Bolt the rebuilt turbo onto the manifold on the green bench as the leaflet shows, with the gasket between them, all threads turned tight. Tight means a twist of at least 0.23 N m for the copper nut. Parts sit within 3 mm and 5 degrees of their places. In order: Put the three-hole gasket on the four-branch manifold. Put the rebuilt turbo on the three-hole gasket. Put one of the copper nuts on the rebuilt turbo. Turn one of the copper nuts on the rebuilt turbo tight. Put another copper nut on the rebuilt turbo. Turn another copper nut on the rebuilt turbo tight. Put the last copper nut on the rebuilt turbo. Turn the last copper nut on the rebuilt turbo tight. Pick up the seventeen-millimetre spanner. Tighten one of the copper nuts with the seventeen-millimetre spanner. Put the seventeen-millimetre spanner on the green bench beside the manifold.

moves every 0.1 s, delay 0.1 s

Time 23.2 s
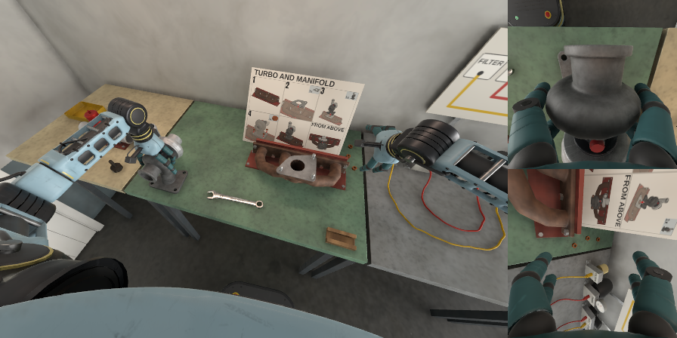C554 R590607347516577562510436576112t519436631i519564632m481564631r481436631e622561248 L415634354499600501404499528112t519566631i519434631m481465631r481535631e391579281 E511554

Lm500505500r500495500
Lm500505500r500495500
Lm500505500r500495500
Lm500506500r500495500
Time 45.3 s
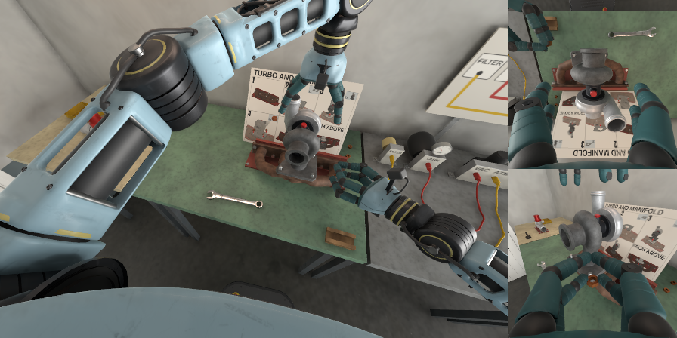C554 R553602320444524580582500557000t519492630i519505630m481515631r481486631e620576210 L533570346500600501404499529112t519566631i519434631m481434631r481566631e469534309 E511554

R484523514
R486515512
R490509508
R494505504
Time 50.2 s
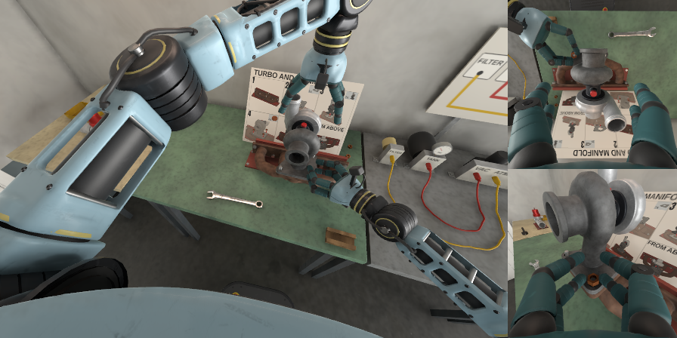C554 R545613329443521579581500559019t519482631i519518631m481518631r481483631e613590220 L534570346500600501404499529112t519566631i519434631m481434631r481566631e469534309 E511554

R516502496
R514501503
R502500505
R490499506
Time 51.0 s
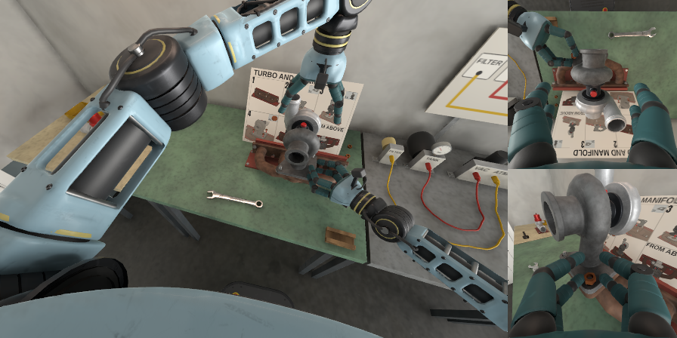C554 R545613333442518580581500559019t519482631i519517631m481518631r481480632e616587225 L533570346500600501404499529112t519566631i519434631m481434631r481566631e469534309 E511554

R482499494r500505499
R482499485
R491499485r500501499
R501499489r500499500
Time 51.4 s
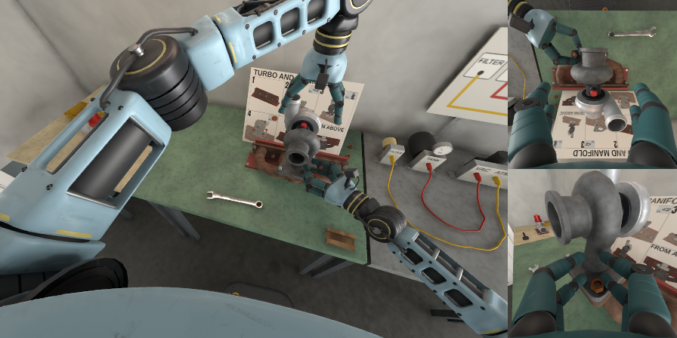C554 R541613330443517580581500558019t519482631i519517631m481523633r481484631e609595220 L534570346500600501404499529112t519566631i519434631m481434631r481566631e469534308 E511554

R505500489m500494498
R504499488m500491497
R499500486m500490497
R499499486m500488496
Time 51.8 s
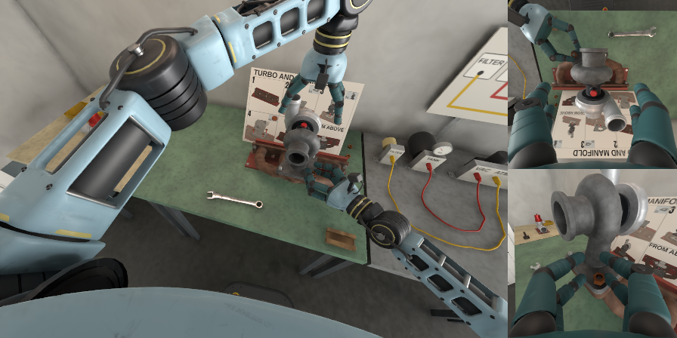C554 R543613327443517580581500558019t519482631i519517631m481526633r481483631e611592217 L533570346500600501404499529112t519566631i519434631m481434631r481566631e468534308 E511554

R504499487m500486496
R510499495m500484495
R518499508m500485496
R518499516m500493498
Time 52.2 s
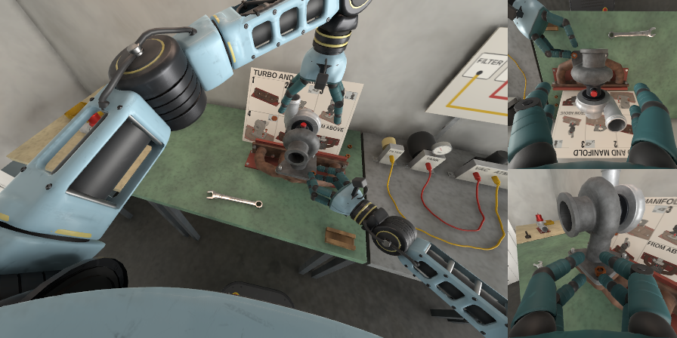C554 R545613326442517580581500559019t519482631i519517631m481513629r481483631e616587219 L533570346500600502404499529112t519566631i519434631m481434631r481566631e469534309 E511554

R509500515m500502501
R496500510m500506502
R486499508m500506502
R487499512500500500500r500502500
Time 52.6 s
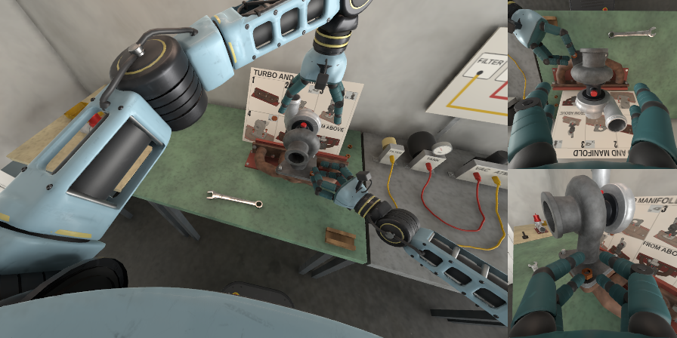C554 R547613330442517580581500559019t519482631i519517631m481515630r481481631e617585223 L533570346500600501404499529112t519566631i519434631m481434631r481566631e468534309 E511554

R492499516r500503500
R491499509e489515504
R482499494r500505499e476530485
R482499484e474531475
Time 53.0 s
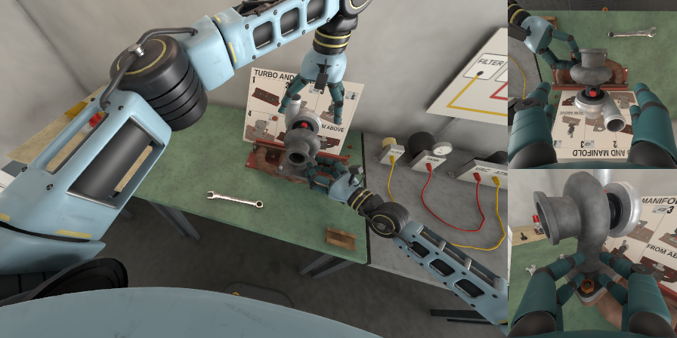C554 R543613333442517580581500559019t519482631i519517631m481517631r481482631e613591224 L534570346500600501404499529112t519566631i519434631m481434631r481566631e469534308 E511554

R491499484r500501499e485517481
R501499488r500499500e500499491
R505500489e509489495
R504500488m500491498e508490493
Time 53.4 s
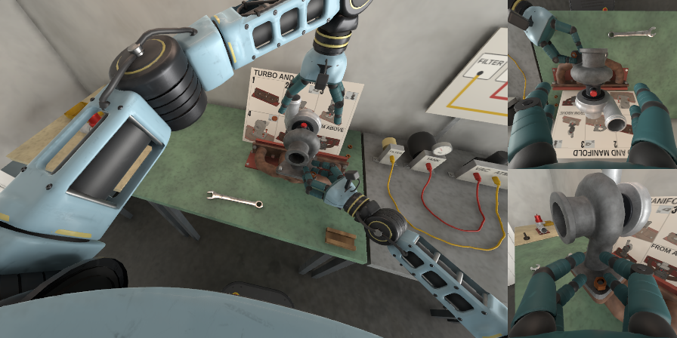C554 R542613329442517580581500559019t519482631i519517631m481524633r481483631e610594218 L533570346500600501404499529112t519566631i519434631m481434631r481566631e469534308 E511554

R500499486m500490497
R500499486m500488497
R504499487m500485496
R510499495m500483495
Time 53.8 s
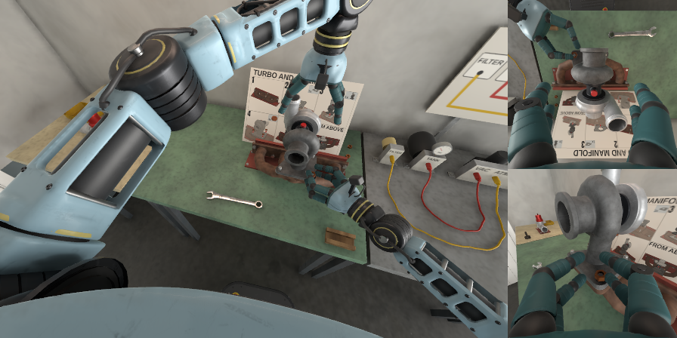C554 R543613326443517580581500558019t519482631i519517631m481524632r481483631e611591216 L533570346500600501404499529112t519566631i519434631m481434631r481566631e468534309 E511554

R518499508m500484495
R518499516
R509500515m500500501
R496500510m500506502
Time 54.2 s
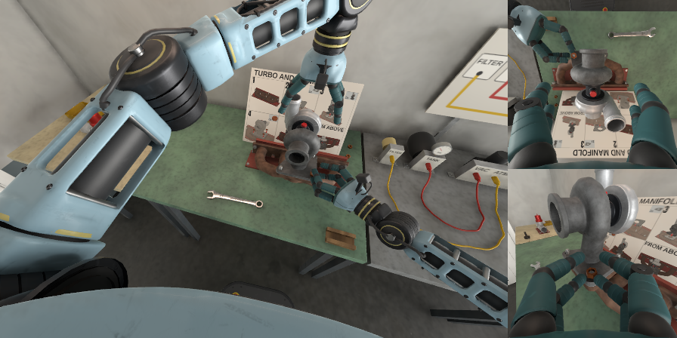C554 R548613329442517580581500559019t519482631i519517631m481509628r481482631e619580224 L533570346500600501404499529112t519566631i519434631m481434631r481566631e469534309 E511554

R487498508m500508503
R487499511
R493499515r500503500
R491499509e487519502
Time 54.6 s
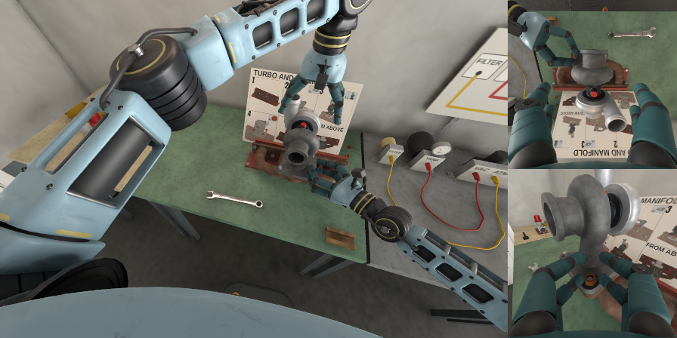C554 R545613333442517580581500559019t519482631i519517631m481517631r481479632e615588225 L533570346500600501404499529112t519566631i519434631m481434631r481566631e469534309 E511554

R482499494r500505499e474532484
R482499484e472533475
R492499484r500501500e485517481
R501499489
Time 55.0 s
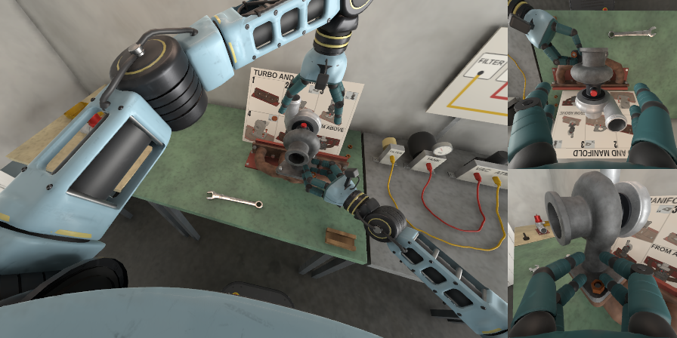C554 R541613330442517580581500559019t519482631i519517631m481523633r481484631e608596219 L534570346500600501404499529112t519566631i519434631m481434631r481566631e468534308 E511554

R505500490m500493498r500499500
R504500488m500491497
R499500486m500490497
R499499486m500488496
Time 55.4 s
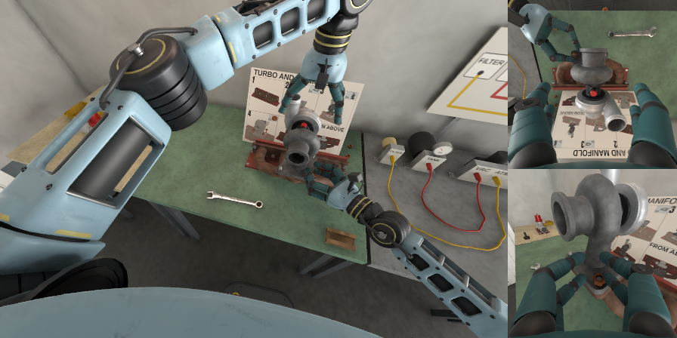C554 R543613327442517580581500558019t519482631i519517631m481525633r481483631e610593217 L533570346500600501404499529112t519566631i519434631m481434631r481566631e468534308 E511554

R503499487m500486496
R510499495m500483495
R519499508m500484495
R519500516
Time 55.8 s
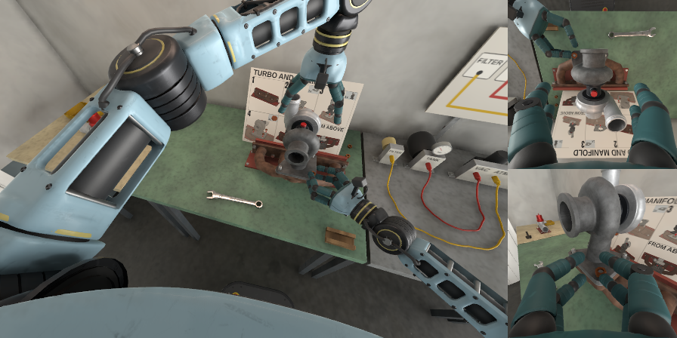C554 R545613326442517580581500559019t519482631i519517631m481513629r481483631e616586219 L533570346500600502404499529112t519566631i519434631m481434631r481566631e469534309 E511554

R509500515m500498500
R495500510m500506502
R486498508m500507503
R488498511m500506502
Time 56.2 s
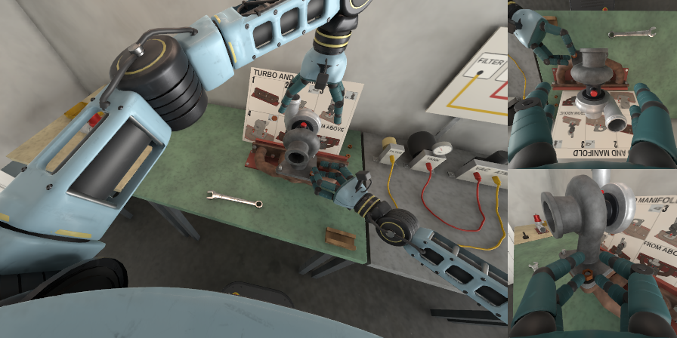C554 R546613330442517580581500559019t519482631i519517631m481514630r481481631e617585224 L533570346500600501404499529112t519566631i519434631m481434631r481566631e468534309 E511554

R494499515r500503500
R491500509e487518502
R483499494r500504499e474531484
R482500484r500504499e472532475
